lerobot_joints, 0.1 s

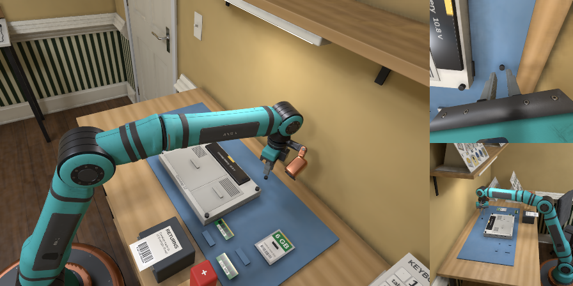R joints 29 22 72 0 86 57, 776 -393 62, 0 0 -100, 100 7 0, 21. Base. Camera 134 -617 743, 60 44 -67, 65 -75 8
{"j1.pos": 28.7, "j2.pos": 21.7, "j3.pos": 71.5, "j4.pos": -0.1, "j5.pos": 86.4, "j6.pos": 57.3, "grip.pos": 19, "forward.pos": 0.0, "left.pos": 0.0, "turn_left.pos": 0.0}

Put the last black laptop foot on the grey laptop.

{"j1.pos": 28.7, "j2.pos": 21.9, "j3.pos": 73.2, "j4.pos": -0.1, "j5.pos": 84.6, "j6.pos": 57.4, "grip.pos": 19, "forward.pos": 0.0, "left.pos": 0.0, "turn_left.pos": 0.0}
